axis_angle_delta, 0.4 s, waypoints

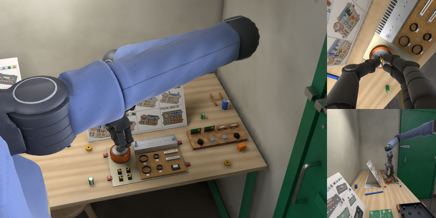R 498 -443 79, 1 0 -100, -91 -41 -1, 3, tips 0 -13 176, 15 11 177, -15 14 177. Base. Camera -591 -313 1180, 73 -21 -65, -27 -96 -1

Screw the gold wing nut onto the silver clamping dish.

position: -0.1 -0.1 -0.1; rotation: 0.01 0.01 -1.00 42.7; gripper: 0.0; thumb: 0.0 0.5 -0.2; index: 0.0 -0.2 -0.1; middle: 0.0 -0.2 0.0
base: 0.0 0.0 0.0
